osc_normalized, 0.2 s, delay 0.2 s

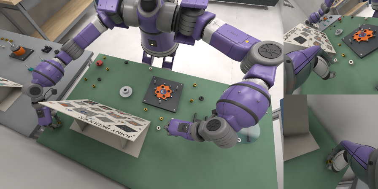R 660 -353 18, 0 0 -100, 87 50 0, 7, tips 16 35 124, 24 58 125, 6 56 125, -10 40 64. L 500 266 102, 0 0 -100, 0 100 0, 25, tips 15 -27 124, 23 -67 125, 6 -67 125, -10 -40 66. Base. Camera 662 215 696, -42 -24 -88, -36 93 -8

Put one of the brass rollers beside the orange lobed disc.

[-0.043, -0.006, 0.079, -0.001, 0.004, 0.008, 1.00, 0.000, 0.000, 0.000, 0.000, 0.000, 0.000, 0.000, 0.000, 0.000, 0.000, 0.000, -0.008, 0.000, 0.000, 0.000, 0.000, 0.000, 0.000, 0.48, 0.000, 0.000, 0.000, 0.000, 0.000, 0.000, 0.000, 0.000, 0.000, 0.000, 0.000, 0.000, 0.000, 0.000, 0.000]
